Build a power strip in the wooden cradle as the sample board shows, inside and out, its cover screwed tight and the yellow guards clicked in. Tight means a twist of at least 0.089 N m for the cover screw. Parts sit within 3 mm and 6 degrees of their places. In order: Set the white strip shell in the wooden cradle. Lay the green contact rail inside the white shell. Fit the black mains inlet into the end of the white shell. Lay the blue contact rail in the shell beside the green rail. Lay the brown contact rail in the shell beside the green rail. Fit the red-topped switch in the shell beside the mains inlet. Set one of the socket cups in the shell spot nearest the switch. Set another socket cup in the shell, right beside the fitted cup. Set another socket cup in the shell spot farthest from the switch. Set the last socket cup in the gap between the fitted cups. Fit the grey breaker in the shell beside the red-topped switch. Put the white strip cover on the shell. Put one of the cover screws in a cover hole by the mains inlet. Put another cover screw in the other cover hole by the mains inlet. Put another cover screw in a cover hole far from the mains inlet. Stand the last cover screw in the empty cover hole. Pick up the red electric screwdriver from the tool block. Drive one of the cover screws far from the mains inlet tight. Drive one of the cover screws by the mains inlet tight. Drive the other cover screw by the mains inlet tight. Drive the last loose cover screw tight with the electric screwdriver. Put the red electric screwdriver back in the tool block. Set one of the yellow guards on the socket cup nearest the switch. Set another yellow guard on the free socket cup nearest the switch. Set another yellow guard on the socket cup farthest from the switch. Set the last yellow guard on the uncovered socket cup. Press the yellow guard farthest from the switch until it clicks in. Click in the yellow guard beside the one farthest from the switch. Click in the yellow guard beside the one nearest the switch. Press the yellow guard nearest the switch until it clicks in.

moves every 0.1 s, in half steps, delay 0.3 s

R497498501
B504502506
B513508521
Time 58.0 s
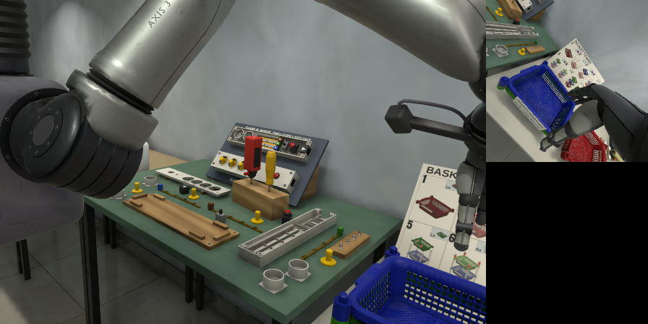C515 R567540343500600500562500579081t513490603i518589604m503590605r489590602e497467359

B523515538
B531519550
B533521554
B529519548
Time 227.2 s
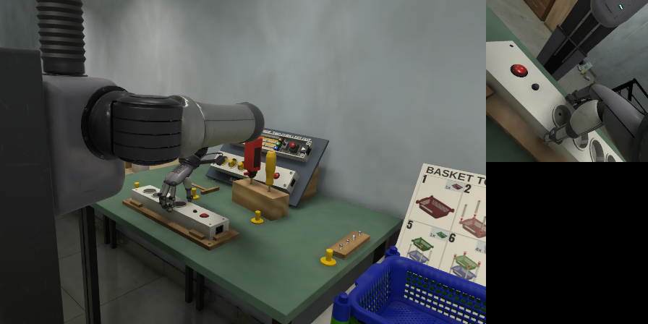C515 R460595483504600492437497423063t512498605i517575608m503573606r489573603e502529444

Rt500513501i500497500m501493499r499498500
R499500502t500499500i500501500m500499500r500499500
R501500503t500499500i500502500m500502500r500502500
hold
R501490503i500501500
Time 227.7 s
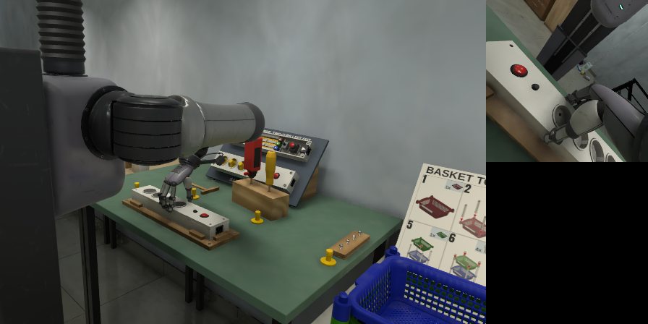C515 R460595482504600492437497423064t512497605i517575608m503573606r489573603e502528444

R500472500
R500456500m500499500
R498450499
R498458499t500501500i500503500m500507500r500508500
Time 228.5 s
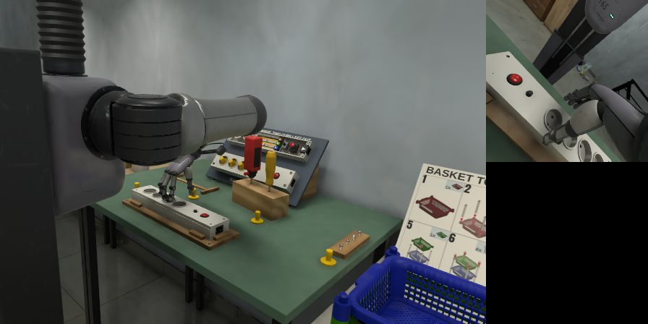C515 R460587483504600492437497423068t512497605i517577608m503578606r489579603e503524444

Rt500499500
Ri500504498
Rt500499500i499505498m500495500r500499500
Rt501498500i498507498m500480495r500484498
Rt500496499i496509497m501461479r501461486
Rt500495499i496508497m502461465r502455466
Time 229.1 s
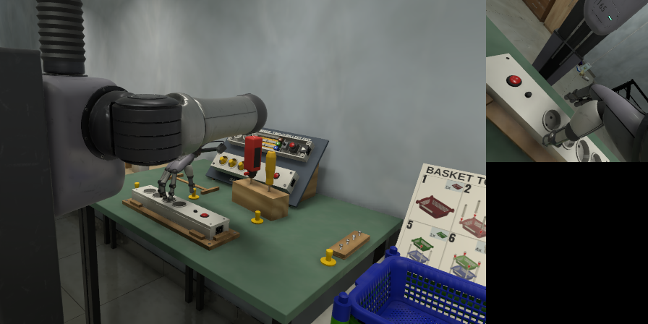C515 R460586483504600492437497423074t512495604i518579607m503584605r489584603e503524444

Rm502474464r502468456
hold
hold
Rm500500497
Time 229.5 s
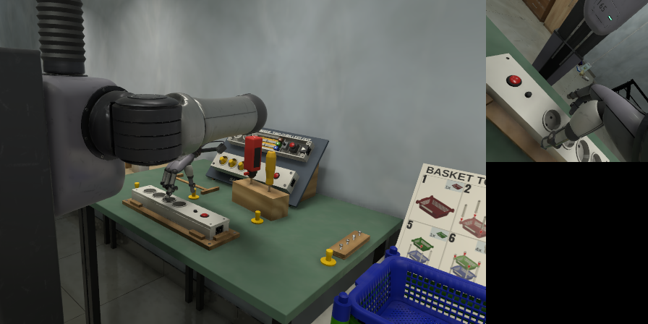C515 R460586483504600492437497423061t512490603i513585605m504542579r490539580e503524444

hold
Rm500500499
hold
hold
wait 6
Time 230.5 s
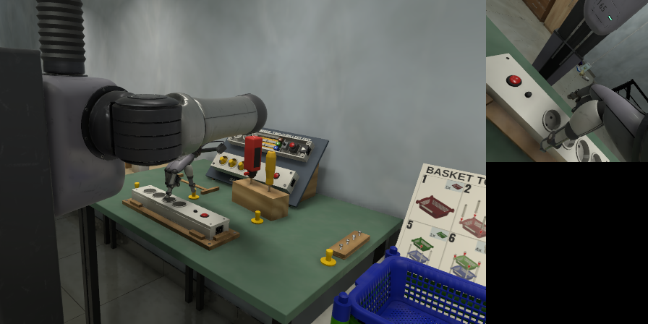C515 R460586483504600492437497423059t512489603i513586605m505537562r491533556e503524444

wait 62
R508514493507502503500t501506502i500499501r500500499
R516530485513506506500t501505501
R518546484515506507500t500504501e540524470
R511548490511504505500
R504536495
hold
hold
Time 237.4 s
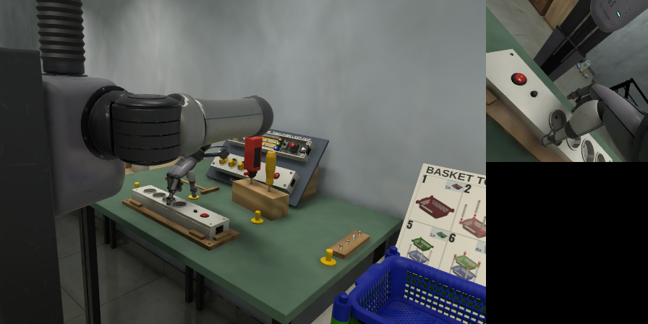C515 R462590482501600498435499424054t513494604i513584605m505537562r491533555e507525441

Rt500505500i500496500
Rt500506500i500495500
Ri500495500
Rt500505500i500495500
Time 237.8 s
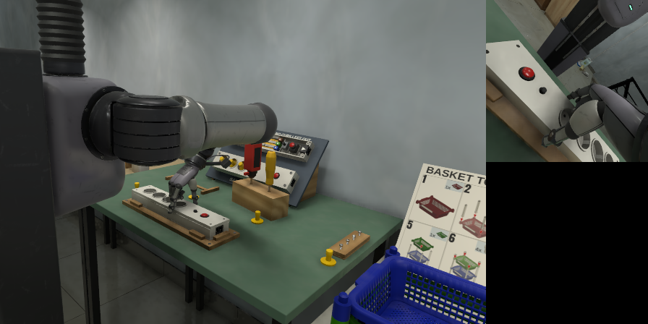C515 R463595481500600500434500425052t512495604i513583605m505537562r491533555e508528440

Rt500505500i500495500
Rt500501500i500499500
Rt500505501i500495501m500500499
Rt500509501i500490501m500500497r501500497
hold
Rm500500497
Rm500500497r500500498
Rr500500498
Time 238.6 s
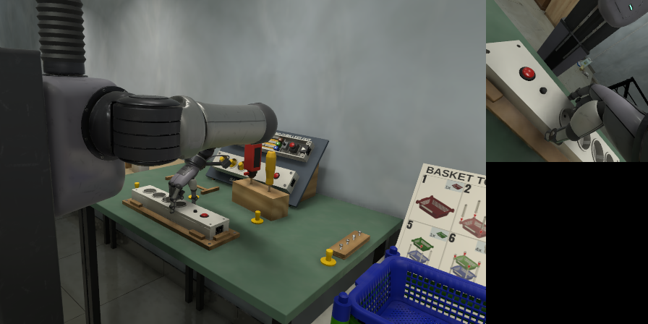C515 R463595481500600500434500425044t513501605i513578605m505537561r491533555e508528440

Rm500500497r500500498
hold
Rm500500498r500500498
Rm500500498r500500498
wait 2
Rm500501498r500501499
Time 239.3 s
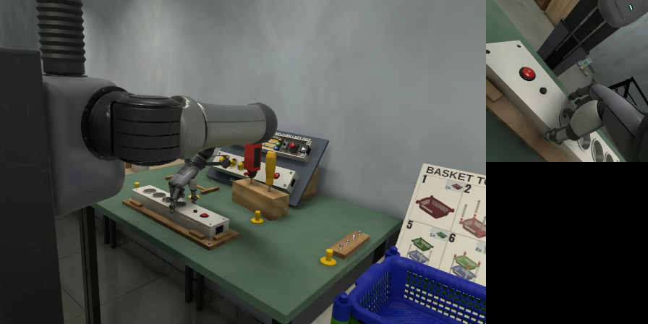C515 R463595481500600500434500425043t512501605i513578605m505537555r492533549e508528440

hold
hold
hold
Rr499501499
hold
hold
R496500498
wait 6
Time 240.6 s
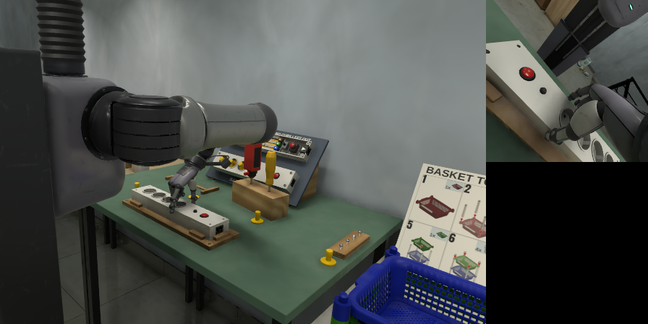C515 R463595481500600500434500425044t512501605i512578605m505538552r491535547e508528440

Rt500504500i500496500
Rt499500500i500500501
Rt500499500i500502500
Rt500497500i500503500
Rt500496501i500503500
Rt500495500i500505500m500499502r500499502
Rm500499506r500499504
Rm500498506r501498505
Ri500501500m500499506r500499505
Rm500500505r500500504
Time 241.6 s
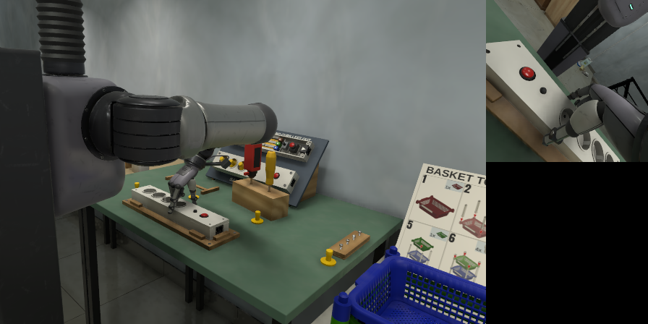C515 R463595481500600500434500425053t512495605i512584605m505537553r491535548e508528440

R501484498500502500500r500500503
R503460497500504500500m500501502
R522444490500518500500t500508500i500492500r500500501
R549446483500536500500t500512500i500488500
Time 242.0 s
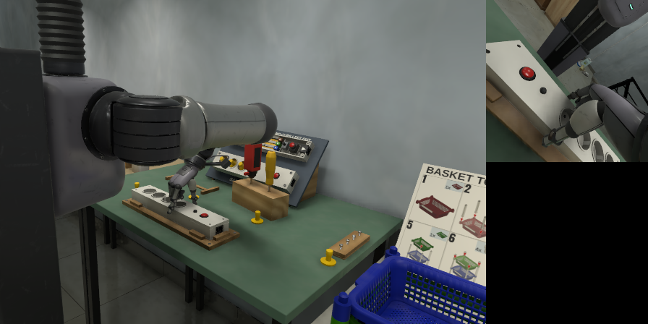C515 R463595481500600500434500425054t512494605i512585605m505536561r491534554e508528440

R571460475500554500500i500489500
R586476471500566500500t500509500i500490500e580488407
R588486470500572500500t500511500i500488500
R588494470500572500500t500511500i500489500
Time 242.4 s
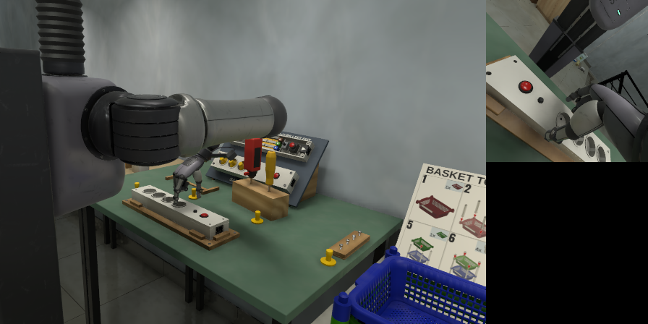C515 R468587480500600500425500434040t512503605i512575605m505537562r491534555e513524436

R586498471500574500500t500509500i500489500
R583498472500574500500t500508500i500494500
R581498471500576500500t500503500i500495500
R580498473500576500500t500504500
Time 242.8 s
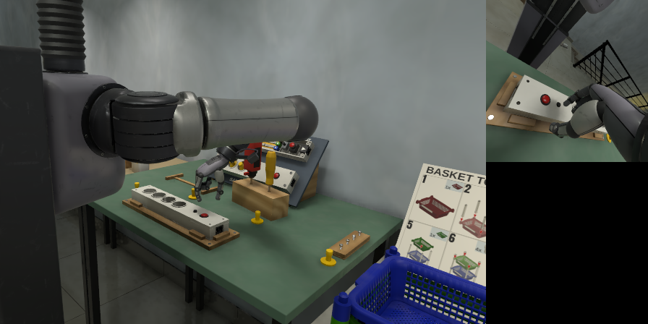C515 R483585475500600500405500469022t512515605i512563606m505537562r491534555e525522420

R580498473500576500500t501504499i501494499
R578498474500576500500t500502500i500499500e518506398
R578498474500578500500
R578498474500578500500
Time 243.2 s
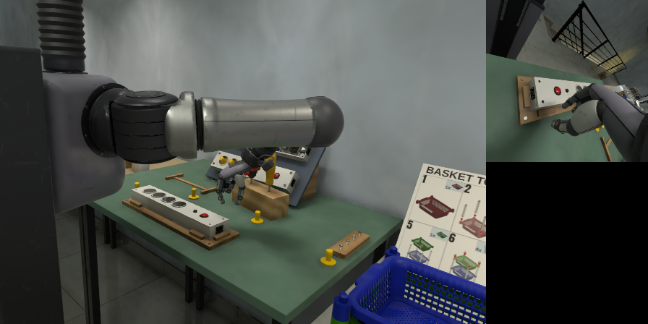C515 R497585470500600500401500513014t512520605i513557606m505537562r491534555e533520403

R578498474500578500500
R575498475502578501500
R575498475502578501500
R575498475500578500500
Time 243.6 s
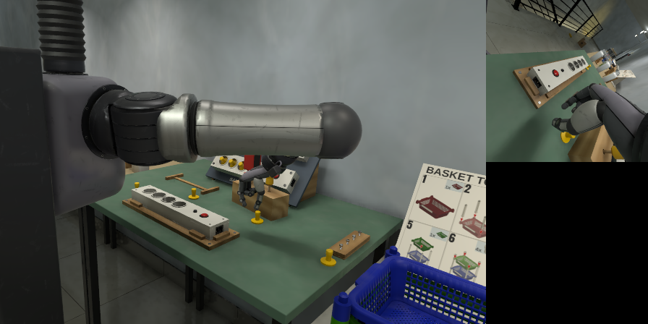C515 R511585466500600500417500555012t512522605i513556606m505537562r491534555e535521386

R577498476500578500500
R577498476500576500500
R580498475500576500500
R580498475500576500500
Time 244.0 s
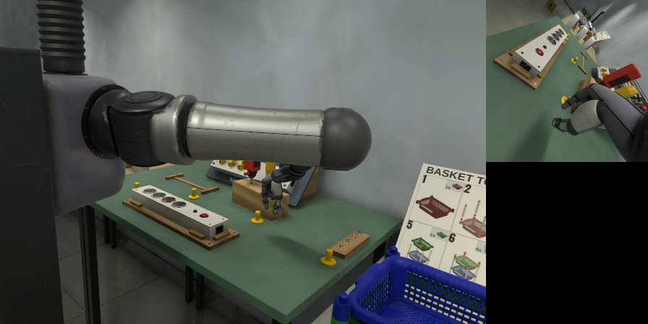C515 R524585461500600500449500586012t512522605i513556606m505537562r491534555e534522373

R580498473500576500500
R582500474501576498500
R585502473501576498500
R588504472500576500500
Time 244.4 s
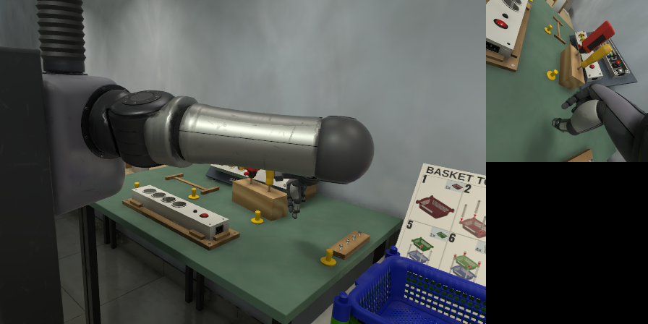C515 R537585457500600500491500600012t512522605i513556606m505537562r491534555e532523363

R589510473500574500500
R589516473500570500500
R579526477501560498500
R559536481501544498500
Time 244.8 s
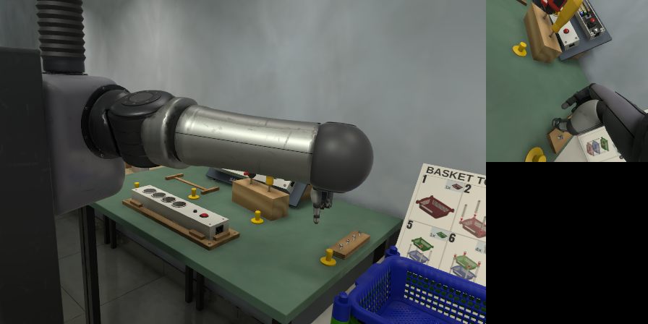C515 R552585452500600500535500594012t512522605i513556606m505537562r491534555e530525359

R538534489501528498500
R519522493
R505510498500506500500
hold
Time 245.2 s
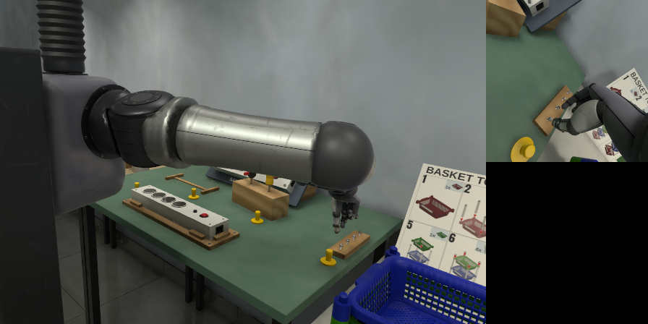C515 R565590448500600500563500578012t512522605i513556606m505537562r491534555e531525360

hold
hold
hold
hold
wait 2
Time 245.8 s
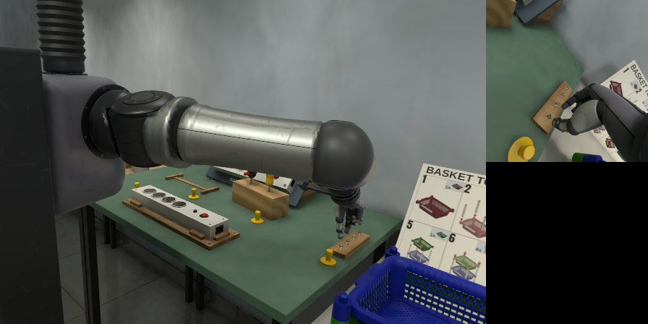C515 R566592448500600500566500575012t512522605i513556606m505537562r491534555e531525361

hold
hold
R499498502
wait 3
R496518500
R494536499500502500500t500505500i500495500
R495544498t500506500i500494500
R498540499t500506500i500493500
R498526499t500506500i501493500
Rt500506500i501493500
